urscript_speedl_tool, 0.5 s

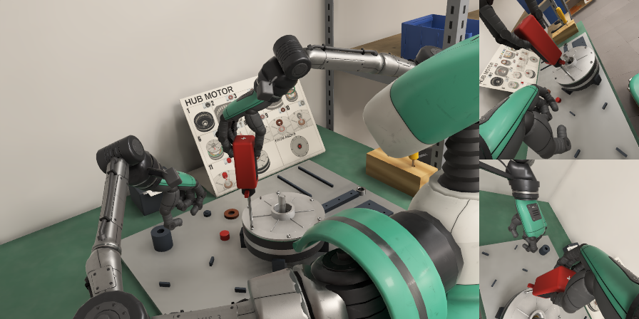R -34 440 873, -1 100 2, -93 -2 36, 36, tips 8 20 124, 22 69 125, 5 73 125, -13 72 122, -28 83 110. L -159 551 803, 1 100 0, -62 0 -79, 16, tips 17 -25 106, 17 -69 108, 6 -44 74, -10 -40 66, -21 -39 60. Base. Camera 742, -4 46 88, 100 9 0

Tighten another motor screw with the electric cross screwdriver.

speedl(in_tool([-0.002, -0.004, -0.001, 0.00, 0.01, -0.60]), a=5) # right
rq_move(200) # right
set_thumb([0.002, -0.002, 0.000]) # right
set_index([0.000, -0.002, 0.000]) # right
set_middle([0.000, 0.000, 0.000]) # right
set_ring([0.000, 0.000, 0.000]) # right
set_little([0.000, 0.000, 0.000]) # right
speedl(in_tool([0.000, 0.000, 0.000, 0.00, 0.00, 0.00]), a=5) # left
rq_move(213) # left
set_thumb([0.000, 0.000, 0.000]) # left
set_index([0.000, 0.000, 0.000]) # left
set_middle([0.000, 0.000, 0.000]) # left
set_ring([0.000, 0.000, 0.000]) # left
set_little([0.000, 0.000, 0.000]) # left
set_base([0.000, 0.000, 0.000])
